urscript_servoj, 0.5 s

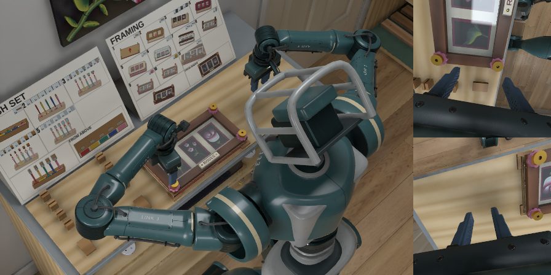R joints 78 59 -71 118 -90 101 -122, 397 -247 130, -1 0 -100, 1 100 0, 34. L joints 100 49 -98 124 -85 86 -23, 366 169 116, 1 0 -100, -99 13 -1, 81. Torso joints 384. Base. Camera -326 693 1588, 39 -39 -83, -67 -74 3
servoj([1.3690, 1.0294, -1.2323, 2.0511, -1.5794, 1.7668, -2.1273]) # right
rq_move(176) # right
servoj([1.7493, 0.8610, -1.7190, 2.1699, -1.4885, 1.4943, -0.4026]) # left
rq_move(67) # left
set_torso([0.384])
set_base([0.000, 0.000, 0.0000])

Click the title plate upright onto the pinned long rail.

servoj([1.3705, 1.0289, -1.2319, 2.0508, -1.5782, 1.7691, -2.1271]) # right
servoj([1.7416, 1.0796, -1.6850, 2.1121, -1.4893, 1.5589, -1.5895]) # left
set_torso([0.383])
set_base([0.000, 0.000, 0.0001])
